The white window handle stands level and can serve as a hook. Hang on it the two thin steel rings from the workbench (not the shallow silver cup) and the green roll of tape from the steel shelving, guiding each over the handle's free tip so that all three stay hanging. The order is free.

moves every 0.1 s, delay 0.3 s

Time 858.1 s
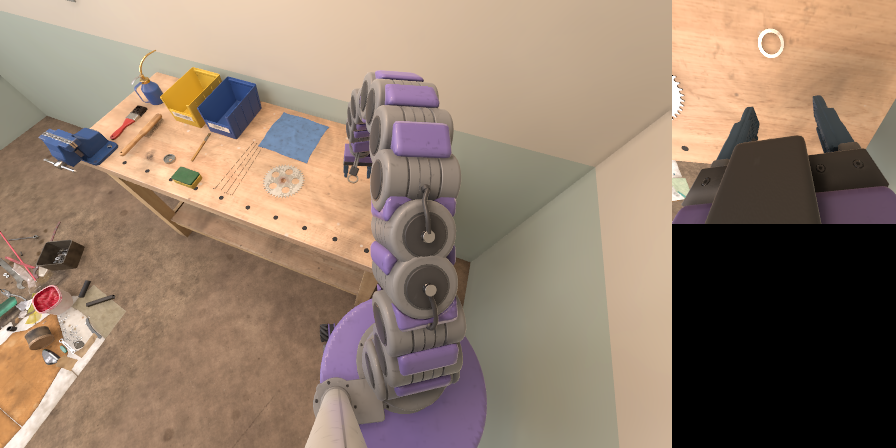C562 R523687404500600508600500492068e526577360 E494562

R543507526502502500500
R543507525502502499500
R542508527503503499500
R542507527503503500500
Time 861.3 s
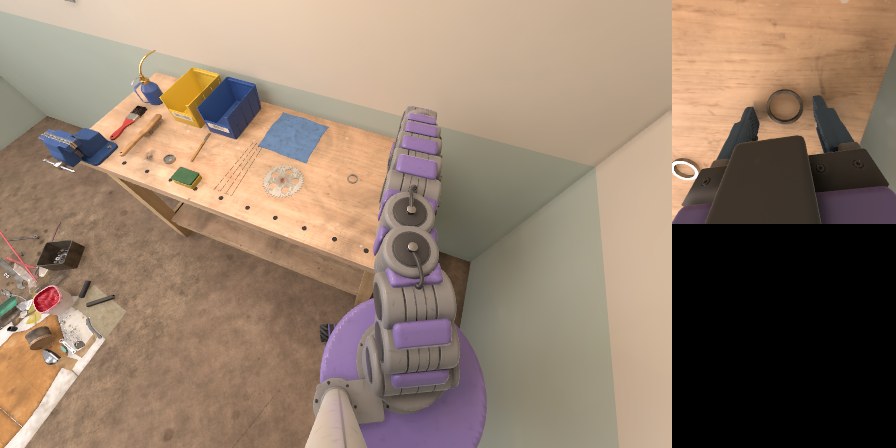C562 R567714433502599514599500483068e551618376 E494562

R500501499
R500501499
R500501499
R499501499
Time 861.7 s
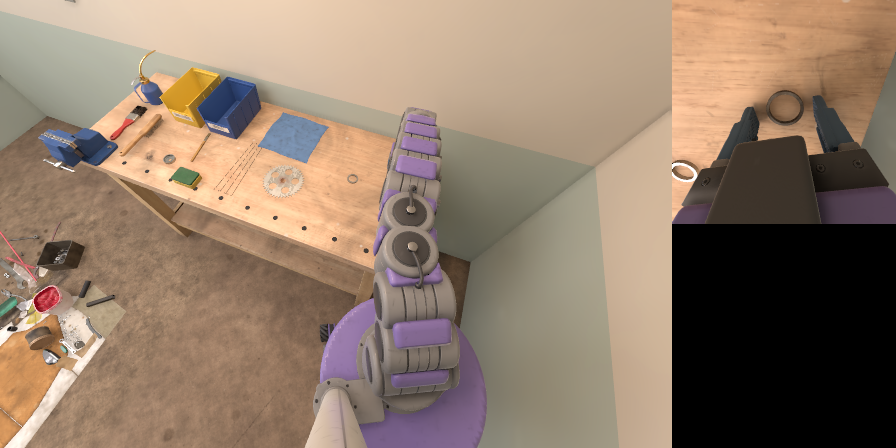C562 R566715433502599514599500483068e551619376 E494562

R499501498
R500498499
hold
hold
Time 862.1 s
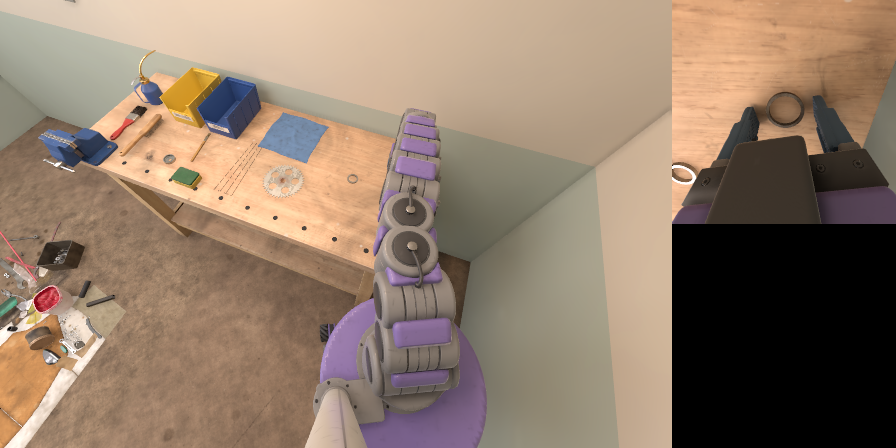C562 R567715433502599514599500483068e551620376 E494562

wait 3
R499498498
R499498498500500500460
R500498499500500500460
R500498499500500500460
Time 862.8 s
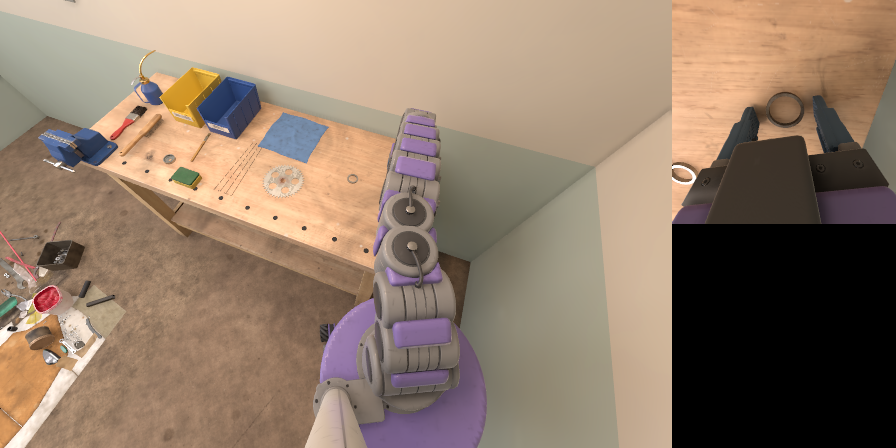C562 R567715433502599514599500483068e551619376 E494562

R500498499500500500460
R500498499500500500460
R500499499500500500490
R499499499500500500490
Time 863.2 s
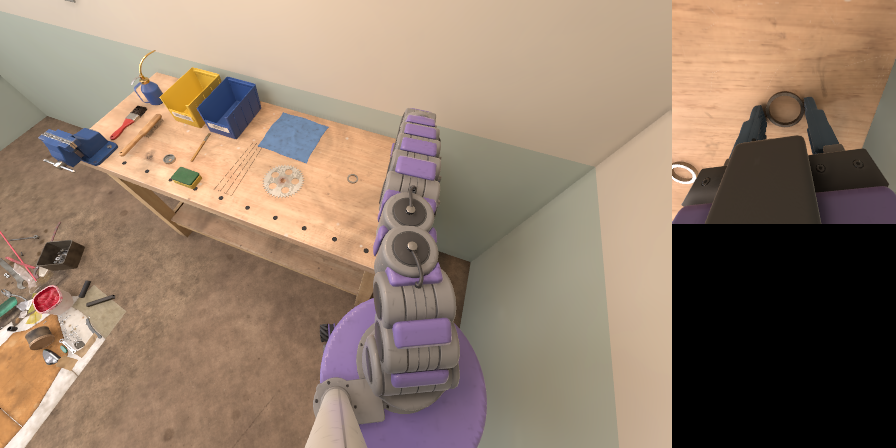C562 R567715433502599513599500483042e551619376 E494562

R499498499500500500490
hold
hold
hold
hold
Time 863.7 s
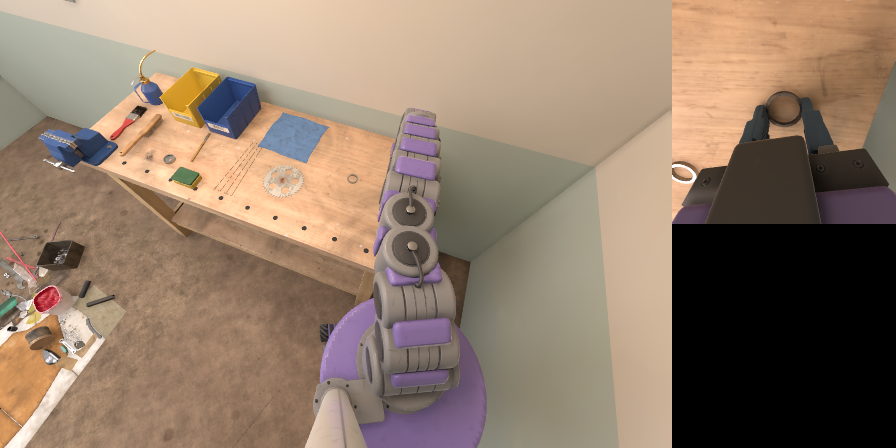C562 R566715433502599513599500483041e551620376 E494562

R500485499
R500470498
R496457493500500502500
R493450489501500504500
R488449481500499507500
R485451475500499510500
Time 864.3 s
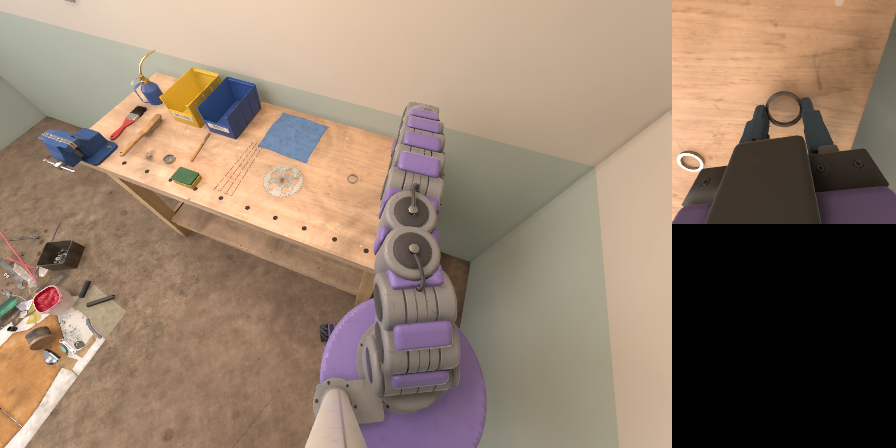C562 R566705432501599514599501483041e552609374 E494562

R483455471500500512500
R481457469500500513500
R480458468500499513500
R480458468500498514500
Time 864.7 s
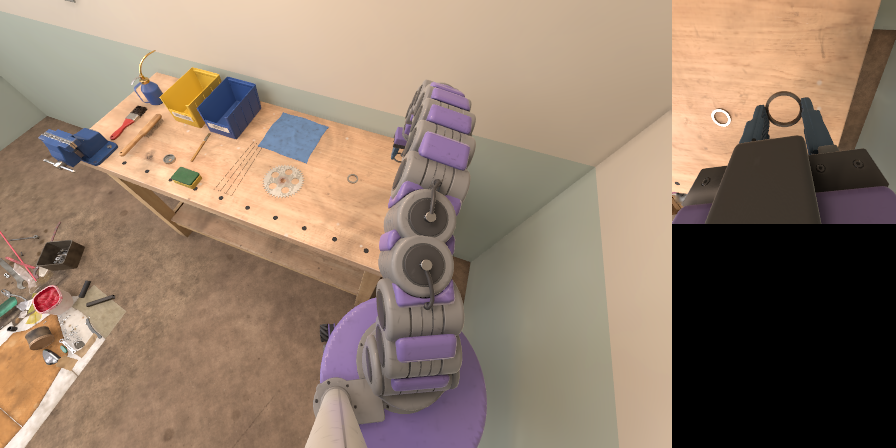C562 R559685422488598516598514484041e557587365 E494562

R479458467500498514500
R479457467500499514500
R479458467500499514500
R479458467500499514500
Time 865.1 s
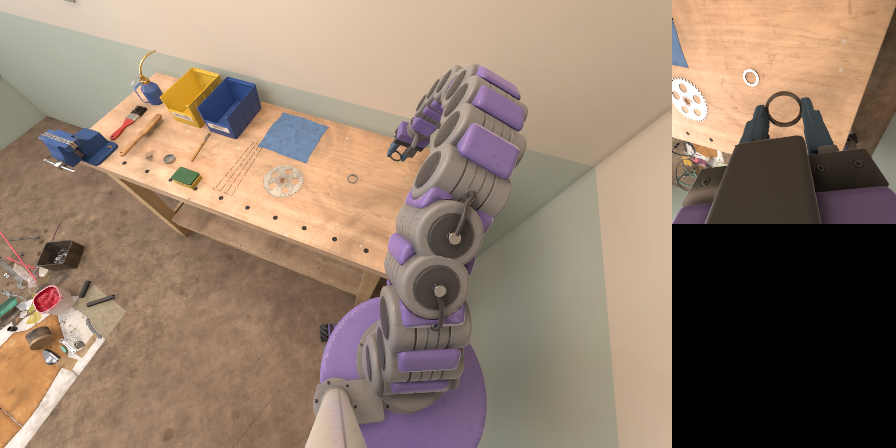C562 R551670410472594517594530486041e563574355 E494562

R479457467501499514500
R479458467501499514500
R479458467500498514500
R480457467500498514500
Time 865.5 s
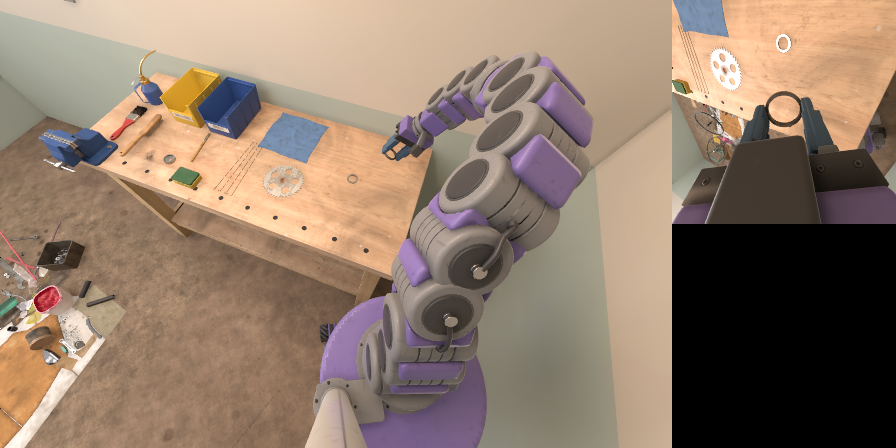C562 R541650395452586519586550488041e573560335 E494562

R479458465500498514500
R480458465501499513500
R480458465501499513500
R480458464501498514500
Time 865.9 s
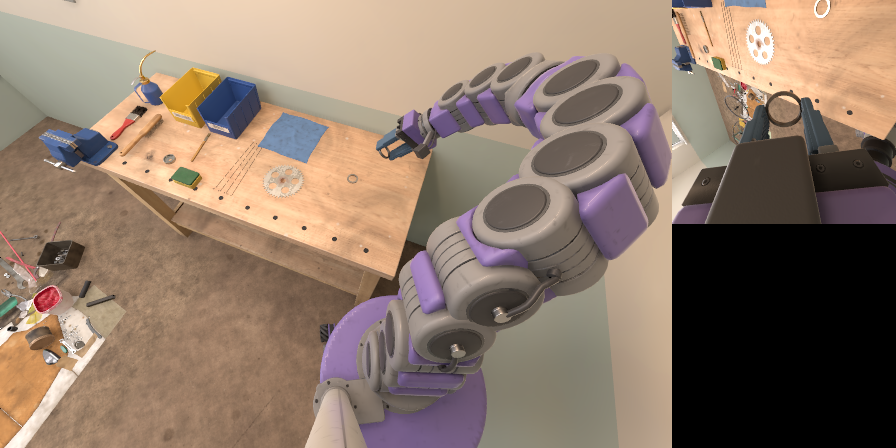C562 R532633381436575519575566490041e579553319 E494562

R481459464501498514500
R482459464501499513500
R481459463501499513500
R482458463501498513500
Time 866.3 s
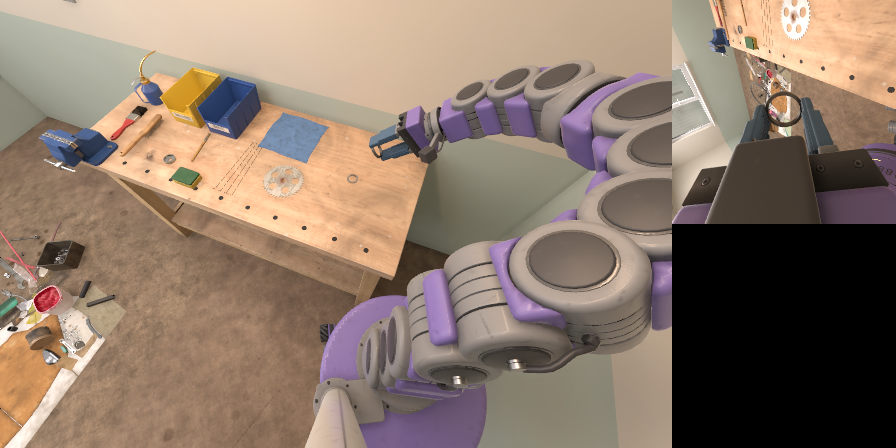C562 R523616366424561520561579493041e585550302 E494562

R481459462500498513500
R482459463501498513500e502497466
R481459463501498513500e499496466
R482459464501498513500e496494466
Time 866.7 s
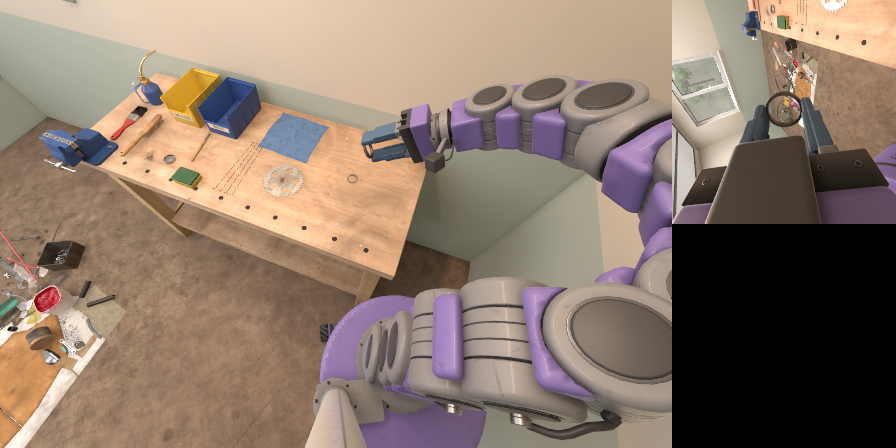C562 R516599351414547520546588494041e588549285 E494562

R483458464501499513500e495496465
R482459463501498513500e491495465
R483458462501498513500e489495464
R483458462501498513500e486494464
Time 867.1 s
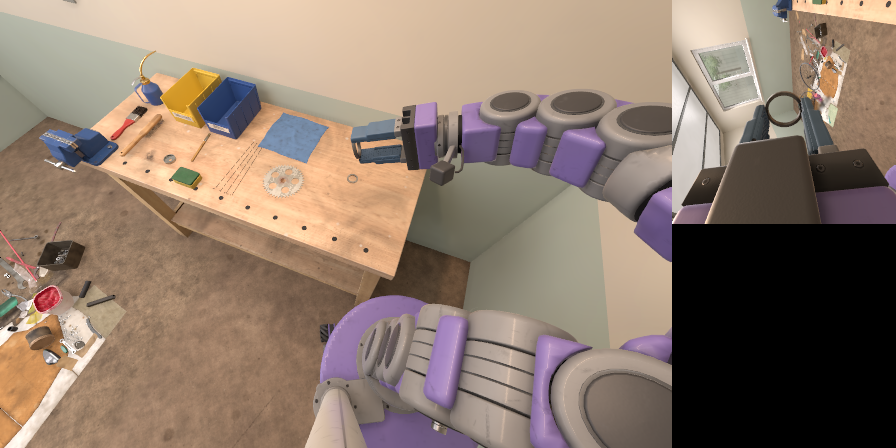C562 R508582336407530519530595496041e586547270 E494562

R482458462502498513500e481493464
R484459465502499513500e479494465
R486466470501498511500e483498472
R491475479501498508500e487498481
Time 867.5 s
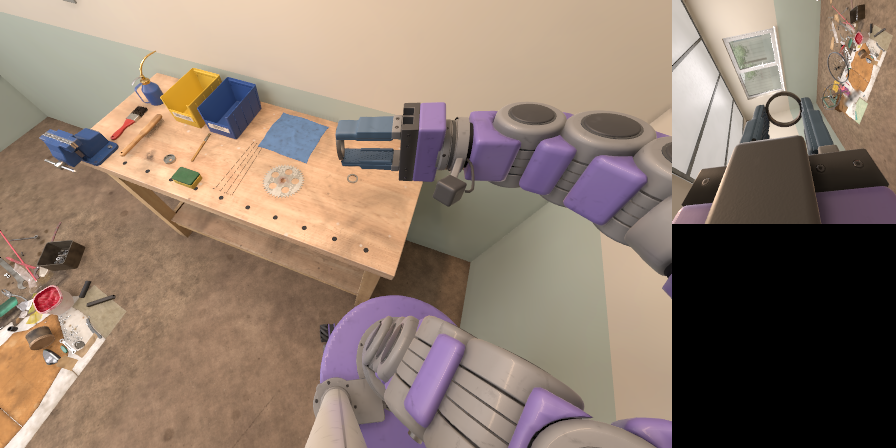C562 R500565320403512519512599499041e578543254 E494562

R496486490e492498491
hold
R501498500500500501500
R501498500
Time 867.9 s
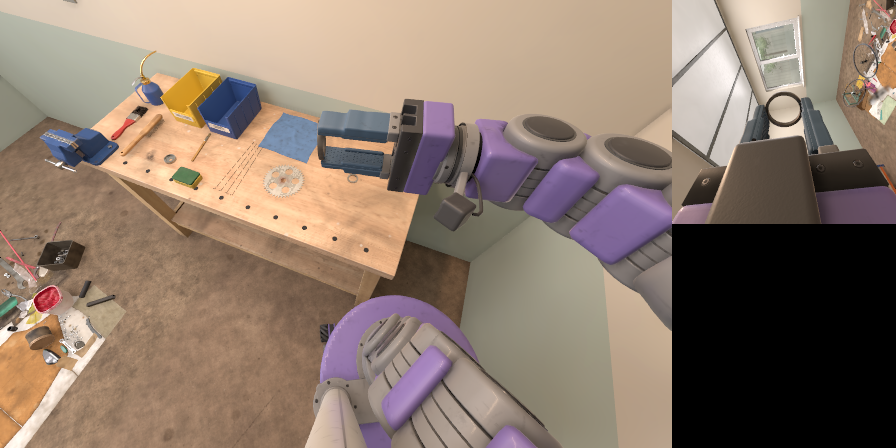C562 R496555311401501517501600500041e572542245 E494562

hold
hold
hold
R501499500
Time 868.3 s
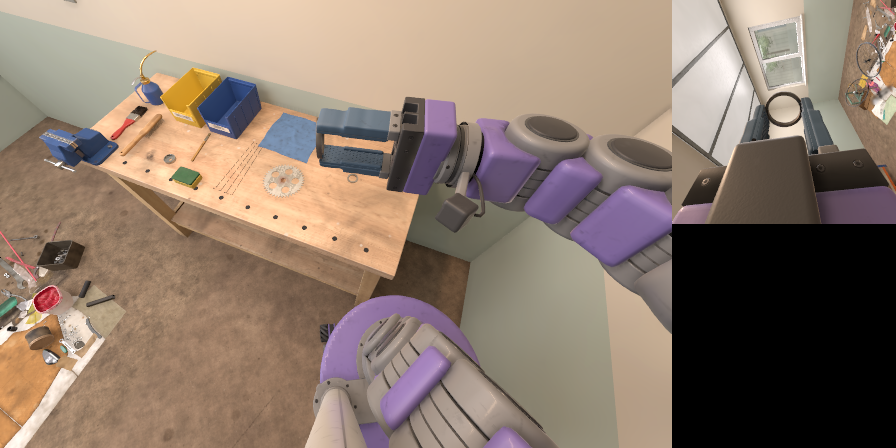C562 R496554311401500517500600500041e572542244 E494562

R502500500
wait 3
E501500
E512498
E534494
E562488
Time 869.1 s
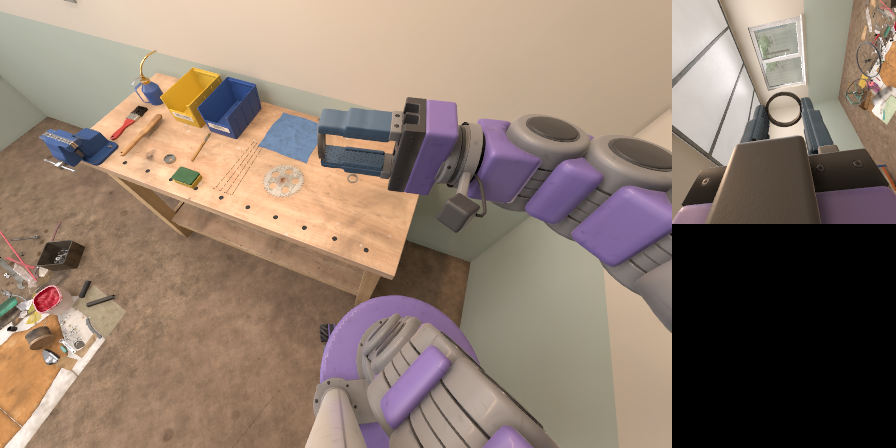C562 R497555311402500517500600500041e572542245 E494562

E591483
E617478
E640474
E656471
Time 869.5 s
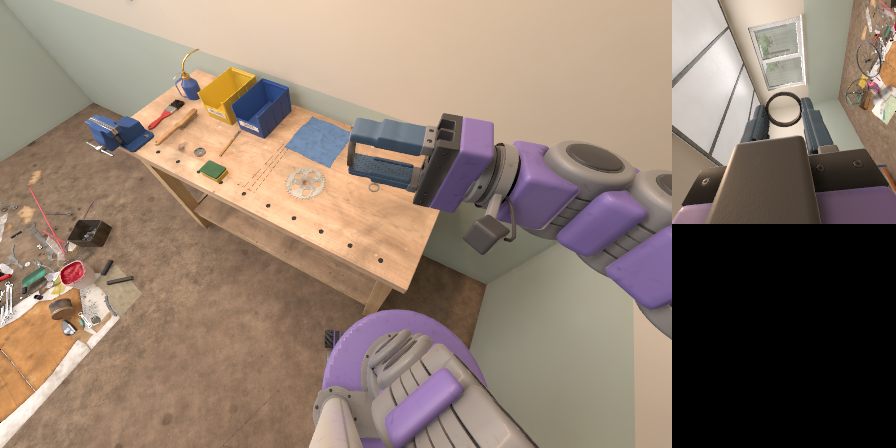C560 R509555310406500533500600500041e572542232 E504560

E665469
E667469
E663470
E653472
